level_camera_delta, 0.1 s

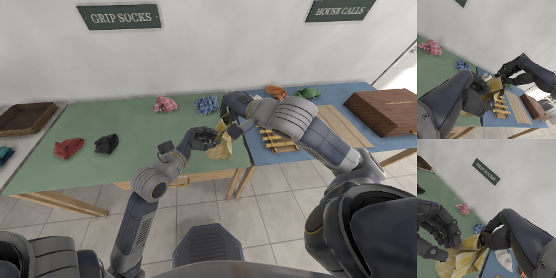R 56 331 358, -21 91 37, -44 -42 79, 0, tips 17 38 125, 21 51 126, 8 49 127, -13 47 122, -28 49 109. L 22 365 289, 93 25 28, 29 0 -96, 19, tips 15 -30 124, 21 -64 125, 4 -64 125, -13 -65 122, -27 -68 110. Base. Camera 1492, 0 79 61, 100 0 0

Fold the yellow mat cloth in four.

R500500500t503534483i497479490m496489493r500500500l500500500 L505498501500498500501t500501500i500500500m500500500r500500500l500499500 B500500500
